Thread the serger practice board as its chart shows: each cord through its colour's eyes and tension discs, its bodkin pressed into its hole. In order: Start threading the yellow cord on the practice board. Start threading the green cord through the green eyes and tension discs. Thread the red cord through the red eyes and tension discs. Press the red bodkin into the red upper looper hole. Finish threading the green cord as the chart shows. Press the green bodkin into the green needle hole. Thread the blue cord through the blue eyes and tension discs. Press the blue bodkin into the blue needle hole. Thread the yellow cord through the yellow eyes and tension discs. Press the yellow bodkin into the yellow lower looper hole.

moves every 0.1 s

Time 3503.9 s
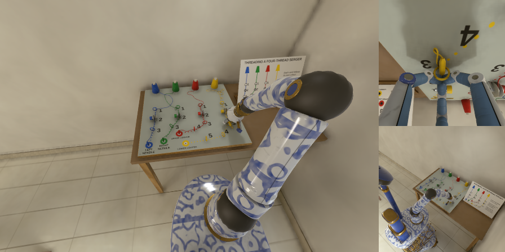C551 R560659384495589544409478535000t500492633i507505633m493504632e559545299 E494551

R501500498497503500500
R501500498498502500500
hold
hold
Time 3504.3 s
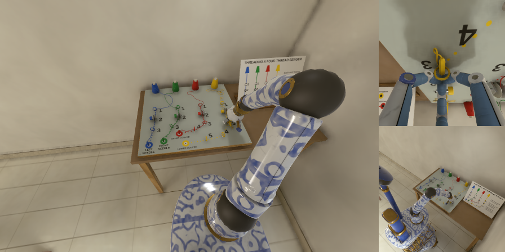C551 R561659384496591542410479537000t500492633i507504633m493504632e557545300 E494551

R500499498
hold
hold
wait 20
R500499500
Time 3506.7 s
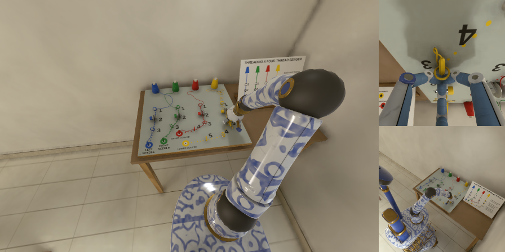C551 R561659384496591542410479537000t500492633i507504633m493504632e557545300 E494551

hold
hold
hold
R500500500
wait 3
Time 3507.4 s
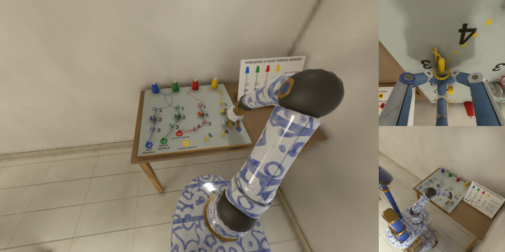C551 R560659385496591542410479538000t500492633i507504633m494504632e557545301 E494551

hold
Rt500501499i499498499m501499499
Rt500499500i500501500m499500500
Ri501501500m499501500
Rt500498500i502501500m498501500
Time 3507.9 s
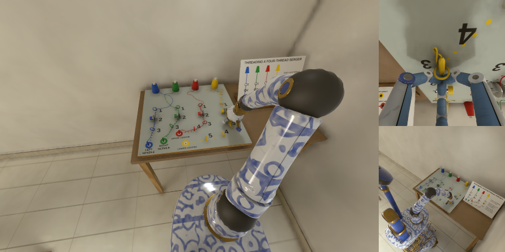C551 R561659385496591542410479538002t500491633i508505633m492504632e557545301 E494551

Rt500497500i503501500m498501500
Rt500496500i504502500m497502500
Rt500495500m497502500
Rt500495500m497502500
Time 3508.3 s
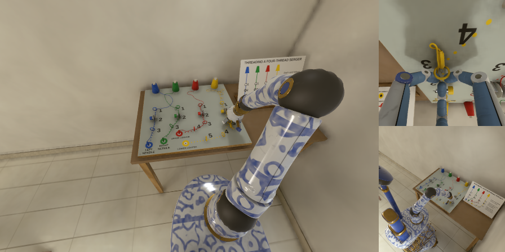C551 R561659385496591542410479538010t500487633i511507633m489506632e557545301 E494551

hold
hold
Rt500499499
Rt500500499
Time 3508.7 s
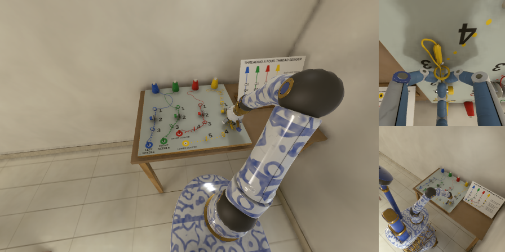C551 R561659385496591542410479538013t500484632i512507633m488507632e557545301 E494551

hold
Rt500501500
Rt500502500
hold
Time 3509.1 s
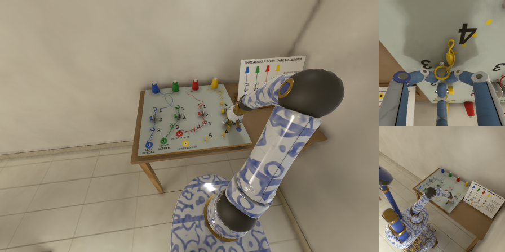C551 R561659385496591542410479538013t500485632i512507633m488507632e557545301 E494551

hold
Rt500501500
Rt500501500
hold
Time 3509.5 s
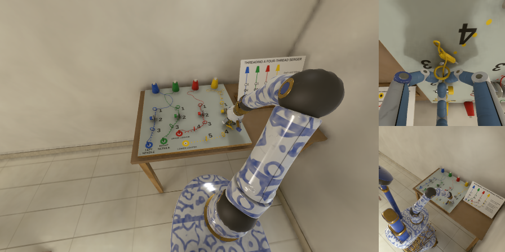C551 R561659385496591542410479538012t500486633i512507633m488507632e557545301 E494551

Rt500501500
Rt500501500
hold
hold
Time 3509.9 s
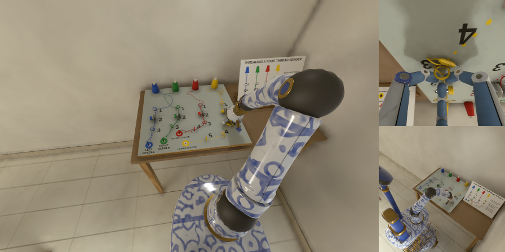C551 R561659385496591542410479538012t500486633i512507633m488507632e557545301 E494551

hold
hold
hold
hold
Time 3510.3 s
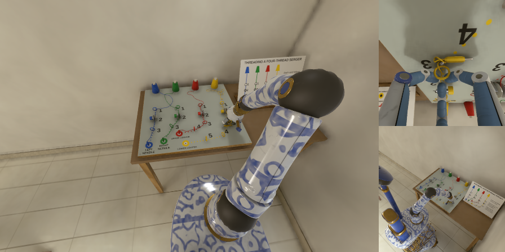C551 R561659385496591542410479538012t500486633i512507633m488507632e557545301 E494551

hold
hold
hold
hold
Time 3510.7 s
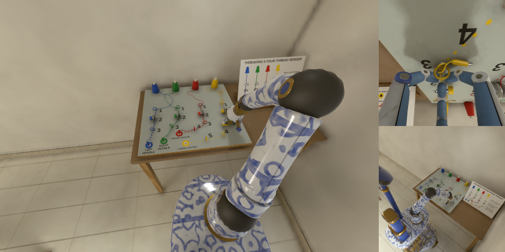C551 R561659385496591542410479538012t500486633i512507633m488507632e557545301 E494551

hold
hold
Rt500500499
hold
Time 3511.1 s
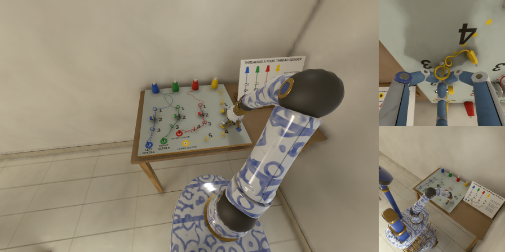C551 R561659385496591542410479538012t500486632i512507633m488507632e557545301 E494551

hold
R500499500
R499494502t500498500i502501500m498501500
R499489504
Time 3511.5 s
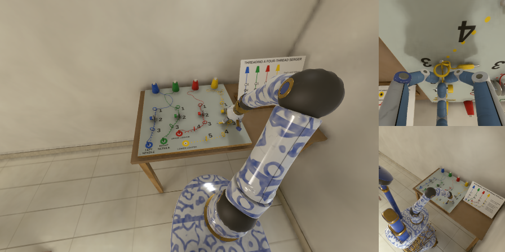C551 R560657385496591542410479538014t500485632i513507633m487507632e557545301 E494551

R500484500496500500500
R501482495492500499500
R501485491488500499500
R500491488485500499500
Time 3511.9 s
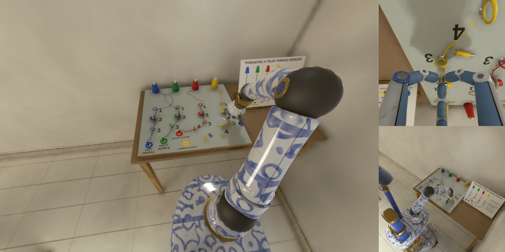C551 R561651382497596529410485540016t500484632i514508633m486508632e553543299 E494551

R498495485484500498500
R494497483485500498500
R487501483487500499500
R480504486489500499500
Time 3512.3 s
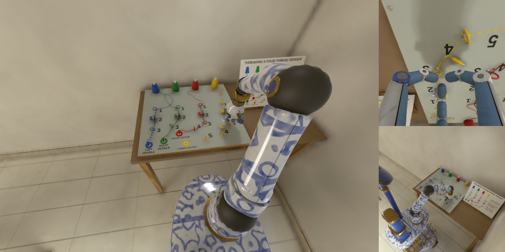C551 R557650375499600509410495542016t500484632i514508633m486508632e550543301 E494551

R477506490491500499500
R479506493492499499500
R487504496
R496502499498500500500
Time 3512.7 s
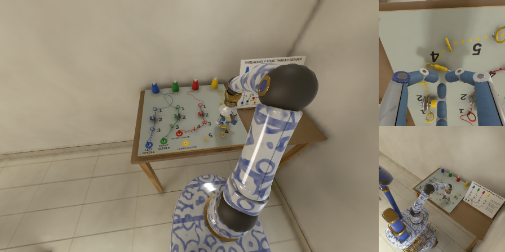C551 R550652372500600500409500542016t500484632i514508633m486508632e547544304 E494551

R500500500
hold
hold
hold
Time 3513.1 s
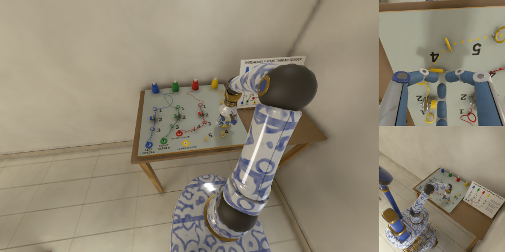C551 R550652372500600500409500542016t500484632i514508633m486508632e547545305 E494551

hold
hold
hold
hold
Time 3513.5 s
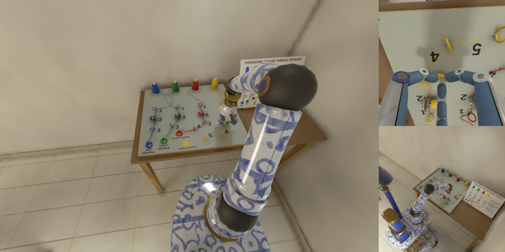C551 R550652372500600500409500542016t500484632i514508633m486508632e547545305 E494551

R506515497t500499500i501500499m499500500
R511528494
R508522495
hold
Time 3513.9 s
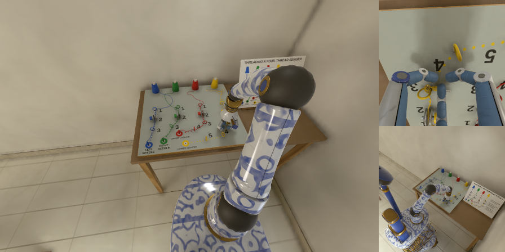C551 R553660370500600500409500542018t500483632i515508632m485508633e549547307 E494551

hold
hold
hold
hold
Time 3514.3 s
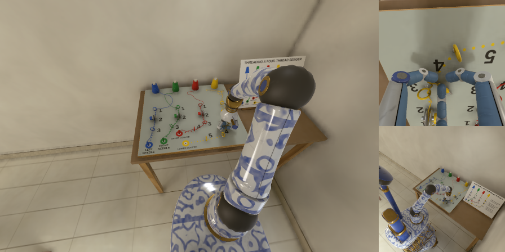C551 R553660370500600500409500542018t500483632i515508632m485508633e549547307 E494551

hold
R504500511
R507501520
R505506515
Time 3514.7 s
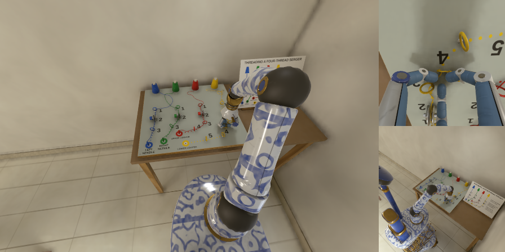C551 R554661375500600499409500542018t500483632i515508632m485508633e550549310 E494551

R501510504
R500507500
Ri502502503
Ri504503505
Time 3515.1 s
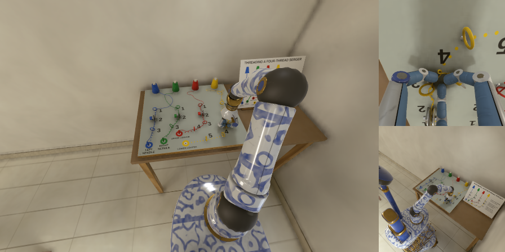C551 R555663376500600500409500542015t500483632i511506628m485508633e551550312 E494551

Ri505504506
Ri506504507
Ri507504508
Ri508505508
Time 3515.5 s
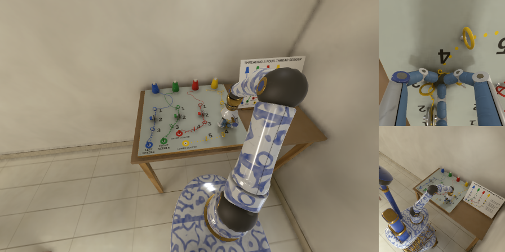C551 R555662376500600500409500542015t500483632i511506629m485508633e551550312 E494551

Ri509506508
Ri509506508
Ri510507509
Ri511507509
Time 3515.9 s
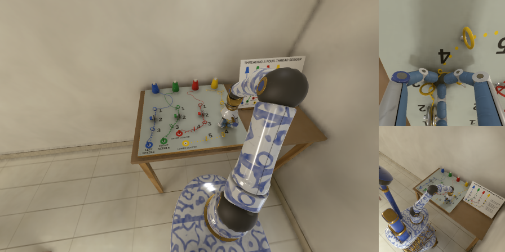C551 R555662376500600500409500542016t500483632i512507630m485508633e551550312 E494551

hold
Ri512508509
R499504499i512508509
Ri512508509
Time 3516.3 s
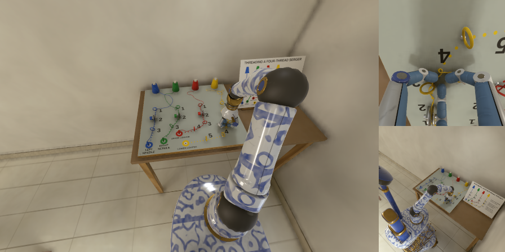C551 R555662376500600500409500542017t500483632i513508631m485508633e551550312 E494551

R499504499i512507509
Ri512507509
R499504500
hold
hold
